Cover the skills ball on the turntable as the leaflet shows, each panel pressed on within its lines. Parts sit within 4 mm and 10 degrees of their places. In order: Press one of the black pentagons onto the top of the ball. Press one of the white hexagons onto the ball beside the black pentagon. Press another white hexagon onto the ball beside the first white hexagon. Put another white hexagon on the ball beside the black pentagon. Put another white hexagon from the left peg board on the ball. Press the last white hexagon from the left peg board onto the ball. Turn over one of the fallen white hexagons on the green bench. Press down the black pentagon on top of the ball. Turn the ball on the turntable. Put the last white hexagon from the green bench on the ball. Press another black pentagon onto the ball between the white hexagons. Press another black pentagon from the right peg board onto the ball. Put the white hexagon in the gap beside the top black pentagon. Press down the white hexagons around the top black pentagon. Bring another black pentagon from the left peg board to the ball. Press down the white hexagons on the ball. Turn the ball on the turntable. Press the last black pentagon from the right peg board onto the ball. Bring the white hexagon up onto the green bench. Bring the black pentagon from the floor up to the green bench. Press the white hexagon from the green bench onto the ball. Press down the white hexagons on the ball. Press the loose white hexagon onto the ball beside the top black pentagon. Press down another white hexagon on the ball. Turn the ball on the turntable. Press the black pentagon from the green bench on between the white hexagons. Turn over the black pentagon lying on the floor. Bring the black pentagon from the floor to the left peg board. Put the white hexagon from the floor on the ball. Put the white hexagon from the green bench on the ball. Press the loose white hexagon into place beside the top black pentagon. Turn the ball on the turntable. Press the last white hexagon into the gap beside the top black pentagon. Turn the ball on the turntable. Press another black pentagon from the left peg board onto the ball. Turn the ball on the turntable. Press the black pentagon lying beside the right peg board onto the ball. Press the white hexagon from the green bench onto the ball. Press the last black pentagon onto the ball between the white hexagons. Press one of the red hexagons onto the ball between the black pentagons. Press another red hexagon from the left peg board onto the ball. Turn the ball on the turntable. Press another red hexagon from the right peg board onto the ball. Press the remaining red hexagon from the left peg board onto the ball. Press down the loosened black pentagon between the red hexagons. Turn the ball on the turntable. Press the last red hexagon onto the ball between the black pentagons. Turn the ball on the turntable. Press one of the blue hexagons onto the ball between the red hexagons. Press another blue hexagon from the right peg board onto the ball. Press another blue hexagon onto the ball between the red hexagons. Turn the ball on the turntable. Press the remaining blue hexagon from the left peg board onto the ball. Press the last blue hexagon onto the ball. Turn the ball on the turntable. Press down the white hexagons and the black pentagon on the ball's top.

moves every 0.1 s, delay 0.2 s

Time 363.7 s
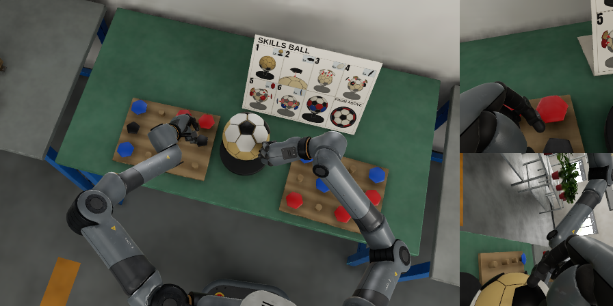C571 R531830363464578551410486459013t516526623i525567625m506545564r486543556e614828284 L474872393539591488509483402017t517477624i526431625m506456575r487460566e418779305

R500500500
hold
hold
R496503500496502498500 L504504500
R491507500492504497500 L508508499501499500500
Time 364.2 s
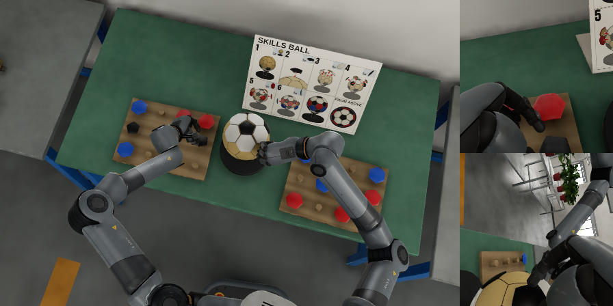C571 R530832364464578551410486458013t516526623i525567625m506545564r486543556e614829284 L474873392539591488509483402017t517477624i526431625m506456575r487460566e418780305

R489508501492505497500 L509510499
R491507502493504497500 L507509499501499499500
R495504502 L504507499
R497502502 L502506499e502503502
R498502502 L500505499
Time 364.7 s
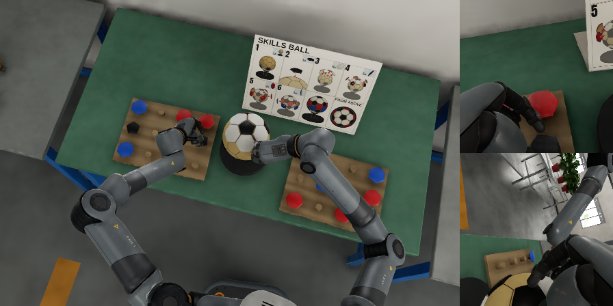C571 R526836364471585544407486466013t516526623i525567625m506545564r486543556e611827287 L478878392540591489510484402017t517477624i526431625m506456575r487460566e419784306

R499501502500500500500 L500503500t500497500i500502500
R499501501 L500502500t500494499i499504499
Lt501488497i499510497m500500497r500500498
Rt502508498i500493498 Lt500498499i500501500m500501500r500500501
R500500501 Lt500501500i500498501m500500501r500500501
